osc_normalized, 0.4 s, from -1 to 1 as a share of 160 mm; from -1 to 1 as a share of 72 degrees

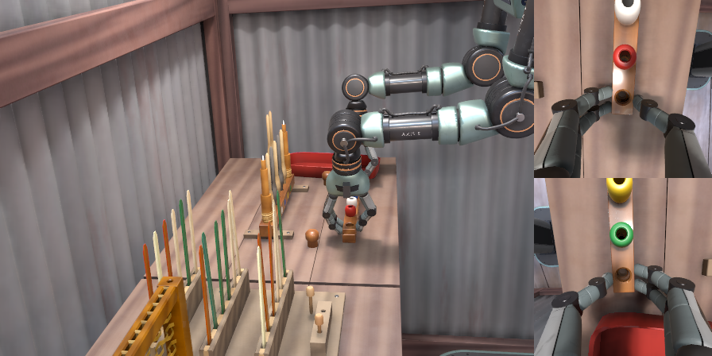R 427 -151 35, 0 22 -98, 100 1 0, 23, tips 0 -20 146, 12 21 147, -12 20 147. L 428 146 36, 0 -22 -97, -100 1 0, 23, tips 0 20 145, 12 -20 147, -12 -20 146. Base. Camera 349 1373 613, 19 -92 -35, -98 -18 -7

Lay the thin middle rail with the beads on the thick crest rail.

[-0.003, -0.002, -0.004, 0.000, 0.000, -0.007, 0.57, 0.000, -0.098, 0.035, 0.000, 0.086, 0.018, 0.000, 0.081, 0.018, -0.002, -0.002, 0.005, 0.000, -0.005, 0.003, 0.57, 0.000, 0.097, 0.029, 0.000, -0.086, 0.022, 0.000, -0.070, 0.016, 0.000, 0.000, 0.000]
